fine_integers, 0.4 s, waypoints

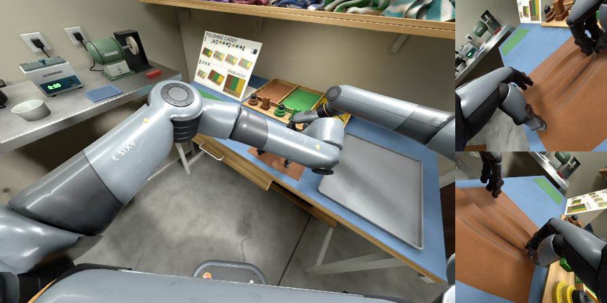R 653 -252 837, 0 1 -100, 46 89 1, 0, tips 14 44 121, 24 53 125, 6 57 124, -13 49 121. L 513 -147 849, 0 1 -100, -70 -72 -1, 85, tips 17 4 124, 28 -97 125, 6 -97 125, -17 -98 121. Base. Head 5 49. Camera 127 7 1298, 66 5 -75, 8 -100 0
65314,-25168,83681,7497,30491,137,0,1396,4385,12070,2398,5286,12523,560,5723,12449,-1270,4857,12109,51260,-14674,84933,-28985,11723,43,8474,1678,378,12396,2820,-9742,12513,560,-9749,12458,-1714,-9757,12083,0,0,0,817,8488

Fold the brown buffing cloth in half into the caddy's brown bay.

65328,-25286,83160,7532,30536,48,0,2134,7294,10461,2204,2946,11305,560,4668,11917,-1286,4838,12106,51329,-14606,83825,-28984,11718,57,8447,1694,367,12400,2852,-9761,12510,560,-9740,12453,-1682,-9819,12068,-1,0,0,814,8488
